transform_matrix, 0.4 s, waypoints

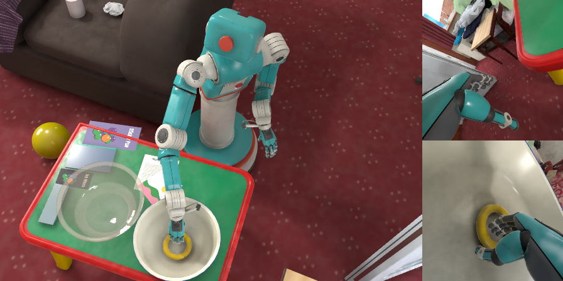R 475 -345 447, -10 12 -99, 90 -41 -14, 32, tips 10 10 82, 13 52 83, 2 51 83, -8 52 80, -18 54 72. L 305 45 496, 0 0 -100, -100 0 0, 63, tips 10 8 81, 14 -69 82, 3 -70 83, -8 -70 80, -19 -69 68. Camera 939 -472 1838, -47 22 -85, 39 92 2
right matrix: 0.417 0.903 -0.101 0.475 0.906 -0.405 0.119 -0.345 0.066 -0.141 -0.988 0.447; gripper: 0.032; thumb: 0.010 0.010 0.082; index: 0.013 0.052 0.083; middle: 0.002 0.051 0.083; ring: -0.008 0.052 0.080; little: -0.018 0.054 0.072
left matrix: 0.001 -1.000 -0.002 0.305 -1.000 -0.001 0.002 0.045 -0.002 0.002 -1.000 0.496; gripper: 0.063; thumb: 0.010 0.008 0.081; index: 0.014 -0.069 0.082; middle: 0.003 -0.070 0.083; ring: -0.008 -0.070 0.080; little: -0.019 -0.069 0.068

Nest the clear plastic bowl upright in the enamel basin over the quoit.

right matrix: 0.433 0.897 -0.090 0.470 0.900 -0.423 0.107 -0.347 0.058 -0.127 -0.990 0.547; index: 0.014 0.052 0.083; middle: 0.002 0.053 0.083; ring: -0.008 0.053 0.080
left matrix: 0.001 -1.000 -0.001 0.305 -1.000 -0.001 0.001 0.045 -0.001 0.001 -1.000 0.496
